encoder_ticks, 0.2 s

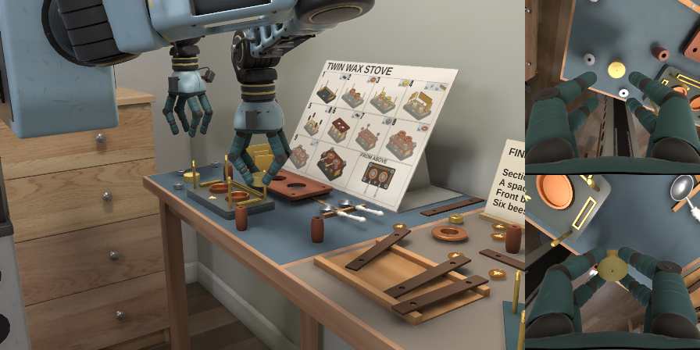R joints 103 43 -113 127 -91 73 -49, 355 -119 915, 0 0 -100, 67 -75 0, 12, tips 19 -14 130, 19 14 130, -19 16 130, -19 -16 130. L joints 62 67 -64 129 -99 97 -10, 375 234 944, 0 0 -100, 36 -93 0, 36, tips 19 26 131, 19 -26 131, -19 -26 131, -19 26 131. Torso joints 698. Base. Camera -125 -928 1179, 49 83 -27, 85 -52 -3
3222,2535,761,3492,1016,2881,1486,12,19,-14,130,19,14,130,-19,16,130,-19,-16,130,2751,2807,1320,3511,925,3149,1936,36,19,26,131,19,-26,131,-19,-26,131,-19,26,131,698,0,0,2048

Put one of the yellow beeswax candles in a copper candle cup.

3213,2418,804,3425,1053,2888,1299,0,19,-8,128,19,3,126,-19,5,126,-19,-3,126,2748,2808,1319,3510,923,3145,1935,35,18,27,131,19,-26,131,-19,-26,132,-19,26,132,700,0,0,2048
